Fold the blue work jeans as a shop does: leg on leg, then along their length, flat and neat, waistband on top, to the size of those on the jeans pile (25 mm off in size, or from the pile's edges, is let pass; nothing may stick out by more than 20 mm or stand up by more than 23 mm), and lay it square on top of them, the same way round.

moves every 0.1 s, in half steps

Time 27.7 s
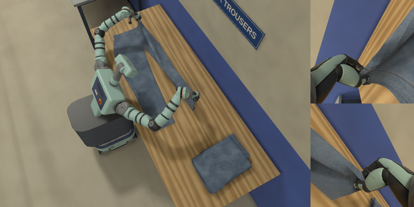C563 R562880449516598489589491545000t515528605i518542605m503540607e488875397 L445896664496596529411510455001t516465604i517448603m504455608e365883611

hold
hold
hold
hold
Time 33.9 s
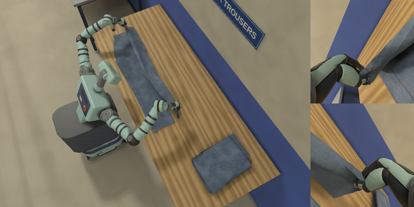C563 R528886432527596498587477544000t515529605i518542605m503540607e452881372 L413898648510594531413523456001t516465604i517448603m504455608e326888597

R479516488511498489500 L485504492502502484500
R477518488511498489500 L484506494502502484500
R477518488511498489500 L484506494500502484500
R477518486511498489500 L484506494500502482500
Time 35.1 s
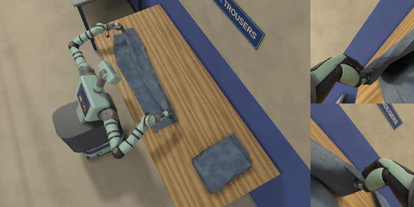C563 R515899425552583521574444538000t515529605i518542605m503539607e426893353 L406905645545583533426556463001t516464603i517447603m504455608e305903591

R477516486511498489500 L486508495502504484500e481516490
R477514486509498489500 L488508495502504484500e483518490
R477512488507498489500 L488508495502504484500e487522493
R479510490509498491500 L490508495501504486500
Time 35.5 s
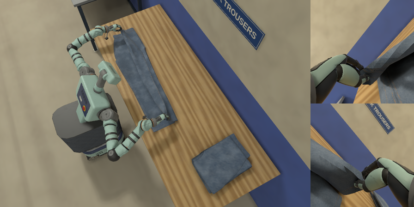C563 R511902422559576527568435535000t515529605i518543606m503540607e417898351 L404907644555576533432564466000t516464603i517447604m504455608e301908589

R481508488509498491500 L490506495501502488500
R483510488507498493500 L490506497501502488500
R483508490505498492500 L492504497501504490500
R487504493505498494500 L492504497501502492500
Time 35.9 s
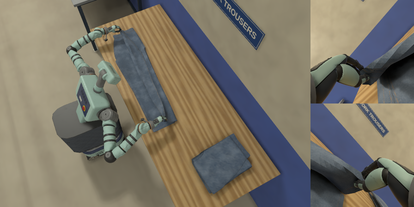C563 R507905420563571531563430532000t515529605i518543606m503540607e411903349 L403909643562571533436570468000t516464603i517447604m504455608e299912587

R490500495 L494500497
R496498496500500498500
R498496498 Lt501475486i500510496m501518490
Lt499481491i500505498m501515492
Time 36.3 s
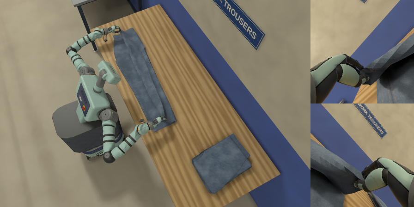C563 R506905420564570532562428532000t515529605i518543606m503540607e410905349 L402910643564570533438572468000t517464603i517447604m503455608e298913586

Lt498488495i500501500m501513494
hold
R500496498
hold
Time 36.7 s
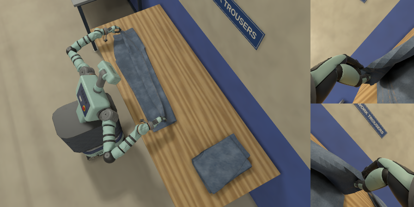C563 R506905420564570532562428532000t515529605i518543606m503540607e410905349 L402910643564570533438572468001t520465604i518444605m507457608e298913586

R500496498
hold
hold
R494500495500498504500 L496500498500500502500
R492502495497498508500 L494504497498500504500
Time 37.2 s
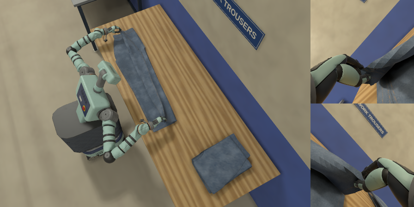C563 R506906420563571532563429532000t515529605i518543606m503540607e409904349 L402910643563570533437571468001t520465604i518444605m507457608e298913586

R491504493495498510500 L494504499495500508500
R491506491493498511500 L494506499495500510500
R491508491493498513500 L494506497495500510500
R489510491493498513500 L494506497495500510500t496484493i500506498m497512493
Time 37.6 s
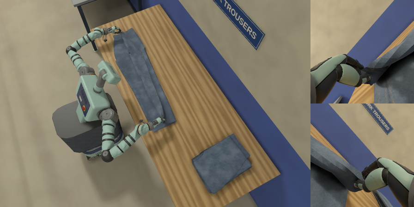C563 R504908418556577530568437537000t515529605i518543606m503539607e408897349 L401913643558575530433566466002t520465604i518444604m507457608e298911586

R489512491493498513500 L496506498495500510500t496481491i500508498m497513493
R489512491492496515500 L496508498495500512500t497478489i499510497m498514492
R489512493492496517500 L494508499493500513500t497475487i499511496m498515491
R489512493492496515500 L494506499493500511500t496482491i499506498m500512493
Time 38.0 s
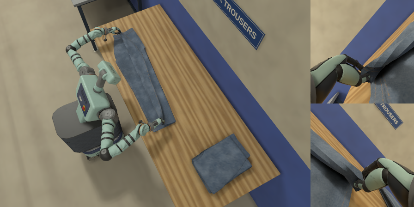C563 R502912417546585526574447542000t515529605i518543606m503539607e406891350 L400915643551582526427558463000t519461602i517446604m504464604e299909587

R489512493492496515500 L496506498495500512500t496491496i500502499m501503498
R489514493490498515500 L496506498495500514500
R489514493491498513500 L496506500493500513500
R491514493493496513500 L498504500493500511500
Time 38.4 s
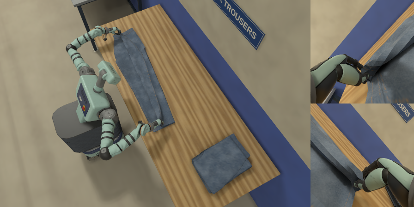C563 R499916416536591521578459547000t515529605i518543606m503540607e407889351 L400918642543587522422549460000t519460602i517443604m505465603e300906588

R490512495493496513500 L498502500495500512500
R490510495493496511500 L498502500497500512500m499502499
R492510495495498510500 L498502500497500510500
R494508495495498508500 L496500500495500506500
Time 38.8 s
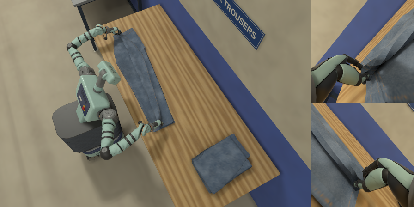C563 R497919415527595517580468551000t515530605i518543606m503539607e408888351 L399919643536591519418541459000t518459602i517443604m504466603e302903589

L498498498498500504500
R498498498500500502500
hold
hold
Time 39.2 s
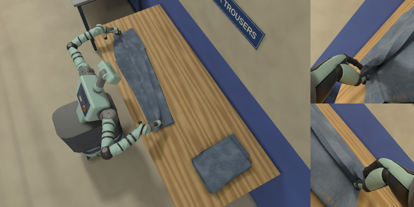C563 R497920415525595516580470552000t515529605i518543606m503539607e409887351 L399920642534592518418539459000t518459602i517443604m504467603e302902589

hold
hold
L498496502
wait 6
L500496500
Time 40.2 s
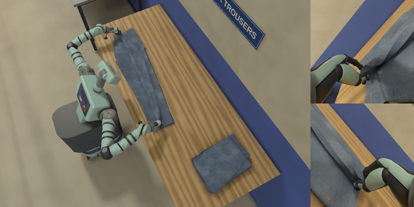C563 R497920415525595516580470552000t515529605i518543606m503539607e409887351 L399920643534592518418539459000t518459602i517443604m504467603e303902589

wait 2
Rt502534482m501488492 Lt497494497i500505499
Rt500522491i499489495m500498497 Lt496503500i500500501m499492502
Rt498496499i500514501m499518500 Lt495521503i500491501m498475504
Rt497477500i500525501m500532501 Lt495533503i500486501m498465504
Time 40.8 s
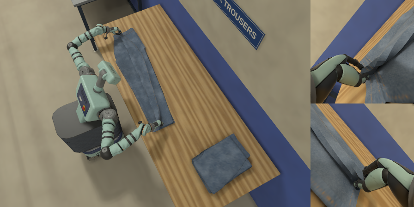C563 R497920415525595516580470552003t515530605i520545606m503545606e408887351 L399920643534592518418539459002t516464603i518440605m502458605e303902590

Rt497473500i499526500m501530499 Lt496532502i500486500m501471501
Rt499479499i498521498m501518498 Lt499519500i500492500m503480498
Rt500492499i499510499 Lm502490498
Rm500501499 Lm500496500
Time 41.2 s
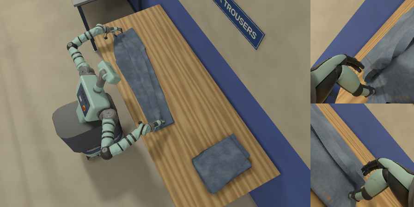C563 R497920415525596516580470552055t513505605i518573605m504573605e408887351 L399920643534592518418539458054t513493605i518427605m504427605e303902590

hold
Rt500501500i500499500 Lm500501500
hold
R498496498 Lt500501500
Re508506501 L498496498
R500494498 L498494498
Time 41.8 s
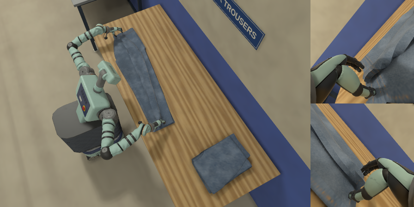C563 R497920414525596516580470552055t513506604i518573606m504573605e409888351 L399919643534592518418539459055t513494605i518426606m504427605e303902590

hold
R498494498 L498492500
R496494498
R496494498 L498492498
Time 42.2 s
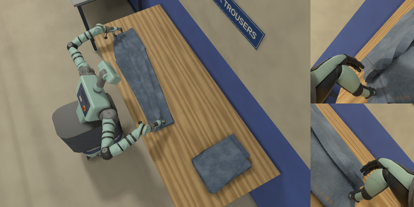C563 R497919414525595516580470552055t513506604i518573606m504573605e409888351 L399919643534592518418539458055t513495605i518426606m504427605e303902590

R496492498 L496492496
R496492498 L496492496
R496492498 L496490498
R498490498 L496490498
